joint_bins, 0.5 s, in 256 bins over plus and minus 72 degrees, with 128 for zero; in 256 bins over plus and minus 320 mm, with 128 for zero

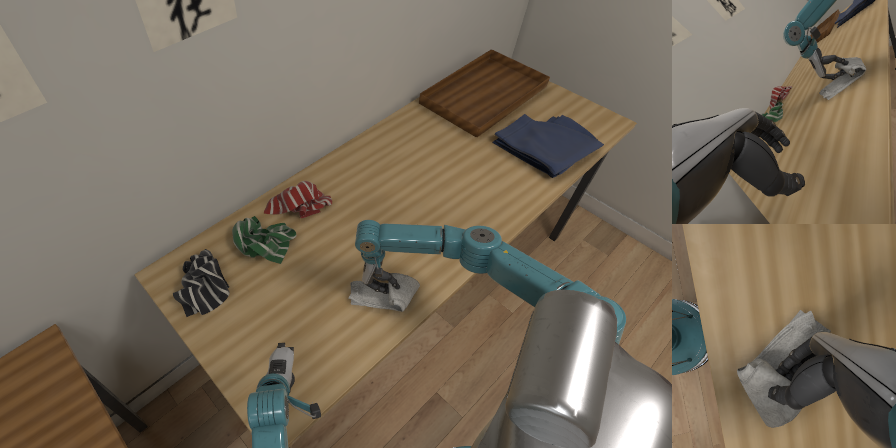R joints 86 21 -79 53 76 -98 3, 544 -227 54, -67 -36 -65, 57 31 -76, 12, tips 15 33 125, 21 60 126, 4 59 126. L joints 77 51 -59 101 81 -57 -5, 574 175 171, 11 -13 -99, -65 74 -17, 46, tips 15 -17 124, 21 -77 125, 4 -77 125. Torso joints 238. Base. Camera 218 413 1223, 40 -48 -78, -78 -62 -2

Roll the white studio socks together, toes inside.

129 123 128 121 126 131 122 65 128 127 128 128 128 128 128 129 128 128 128 128 128 128 128 128 121 128 128 128 128 128 128 128 128 128 128 128 128 128
